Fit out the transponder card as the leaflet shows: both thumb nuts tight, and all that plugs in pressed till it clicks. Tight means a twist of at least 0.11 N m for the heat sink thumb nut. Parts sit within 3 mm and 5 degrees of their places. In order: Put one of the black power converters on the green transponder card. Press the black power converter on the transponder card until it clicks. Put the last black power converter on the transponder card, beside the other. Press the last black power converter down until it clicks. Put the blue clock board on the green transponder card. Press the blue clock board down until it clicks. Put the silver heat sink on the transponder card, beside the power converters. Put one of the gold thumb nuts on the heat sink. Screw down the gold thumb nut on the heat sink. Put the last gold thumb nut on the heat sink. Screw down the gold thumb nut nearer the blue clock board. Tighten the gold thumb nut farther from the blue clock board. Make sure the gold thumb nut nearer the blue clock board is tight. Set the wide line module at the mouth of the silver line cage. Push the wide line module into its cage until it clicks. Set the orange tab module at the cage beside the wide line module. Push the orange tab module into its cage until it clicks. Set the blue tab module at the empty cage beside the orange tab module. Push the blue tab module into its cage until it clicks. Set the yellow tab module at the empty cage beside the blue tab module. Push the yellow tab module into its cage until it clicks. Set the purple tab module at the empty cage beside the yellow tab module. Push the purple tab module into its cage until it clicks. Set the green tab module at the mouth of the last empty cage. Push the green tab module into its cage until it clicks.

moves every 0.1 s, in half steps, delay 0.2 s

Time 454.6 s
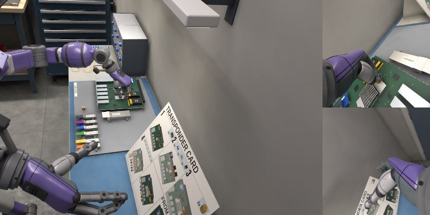C538 R485600330572526564557531424096t515488623i521606624m504606625r487607622e416636274 L474689512501600500402501519001t521464624i516440626m506457574r490460566e377645512

Lt487504499
Lt498496499
Lt508493500i499497500
Lt511496500i500493500
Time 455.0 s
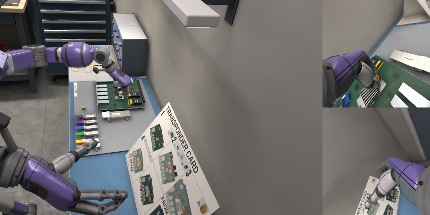C538 R485600330572527564557530423096t515488623i521606624m504606625r487607622e416636274 L474689513501600500402501519016t504479625i516440626m506457574r490460566e377645513

Lt511496499i499494500
Lt509495499i500496500
Lt507494499
Lt505493499
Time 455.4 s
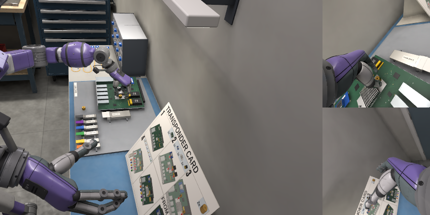C538 R485600330572527564557530423096t515488623i521606624m504606625r487607622e416636274 L473689513501600500402501519018t513478625i515434626m506456574r490460566e377645513

Lt501494498
Lt499495499
L500498500t498495499
L500494500t497495499
L502490501t497495499
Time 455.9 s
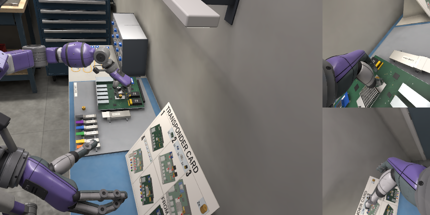C538 R485600330572527564557530423096t515488623i521606624m504606625r487607622e416636274 L474689513501600500402501519015t519475624i515433626m506456574r490460566e377645513

L502486501t496495499
L502484501t496495499
L502488501t496496499
L500492500t499500500
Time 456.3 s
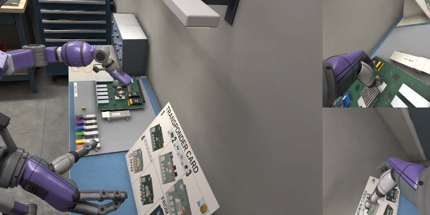C538 R485600330572527564557530423096t515488623i521606624m504606625r487607622e416636274 L474687513501600500402501519012t516471624i515433626m506456574r490460566e377644513

Lt500503501
Lt501504501
hold
hold
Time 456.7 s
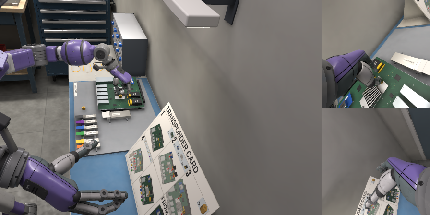C538 R485600330572527564557530423096t515488623i521606624m504606625r487607622e416636274 L474685513501600500402501519011t514471624i515433626m506456574r490460566e377644513

hold
L500500500500492500500t500499500i500501500
L500498500500482500500t501484496i502516495m500500498r500500499
L499500502500474500500t500498500i500502500m499500500r500500501
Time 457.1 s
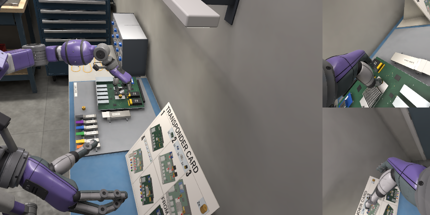C538 R485600330572527564557530423096t515488623i521606624m504606625r487607622e416636274 L474685513501600500401501517013t515473624i515433626m506456574r490460566e377644513

L496500502500468500500t501487496i501513496m500500499r500500499
L496500502500462500500t504473488i505525488m500500497r500500497
L496500502500462500500t500505502i499495502m500500501r500500501
L498502503500462500500i498488504r500500502
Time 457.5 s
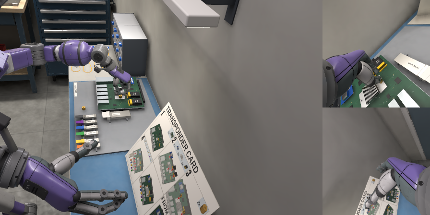C538 R485600330572527564557530423096t515488623i521606624m504606625r487607622e416636274 L473685513501600500400501493000t516459621i517448621m506456573r490460565e374643513

L498502503500462500500t499512503i498488503m500500502r500500502
L497500500500462500500i499494501
L497500500500464500500
L497502500500464500500
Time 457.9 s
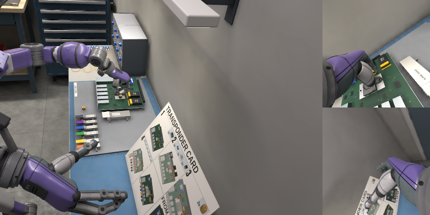C538 R485600330572527564557530423096t515488623i521606624m504606625r487607622e416636274 L472685514501600500406501465008t515470624i515437625m506456574r490460566e374644513

L497502500499462502500
L498502503499462502500
L498502503500464500500
L496500502502466501500e519504494
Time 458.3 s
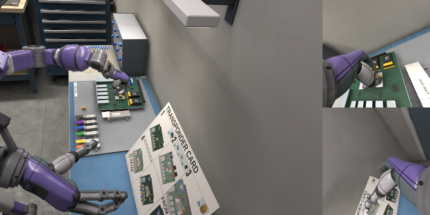C538 R485600330572527564557530423096t515488623i521606624m504606625r487607622e416636274 L472686514500600500420500440009t515470624i515436625m506456574r490460566e377646512

L497500500502466501500
L499502502500468500500
L499504502500472500500
L499500502500476500500
